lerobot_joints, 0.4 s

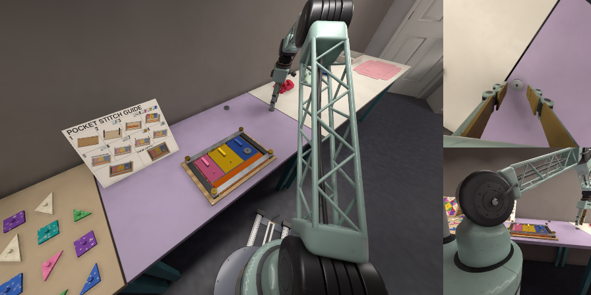R joints 23 60 58 0 62 106, 966 -404 76, 0 0 -100, -77 63 0, 58. Torso joints 37. Base. Head -13 48. Camera 57 192 705, 66 -15 -74, -23 -97 0
{"j1.pos": 23.3, "j2.pos": 59.7, "j3.pos": 58.3, "j4.pos": -0.3, "j5.pos": 62.2, "j6.pos": 106.1, "grip.pos": 33, "t1.pos": 36.8, "forward.pos": 0.0, "left.pos": 0.0, "turn_left.pos": 0.0, "pan.pos": -13.2, "tilt.pos": 47.7}

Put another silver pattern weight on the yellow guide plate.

{"j1.pos": 23.2, "j2.pos": 61.1, "j3.pos": 59.1, "j4.pos": -0.3, "j5.pos": 59.7, "j6.pos": 106.2, "grip.pos": 33, "t1.pos": 36.8, "forward.pos": -0.1, "left.pos": 0.1, "turn_left.pos": 0.0, "pan.pos": -13.2, "tilt.pos": 47.7}
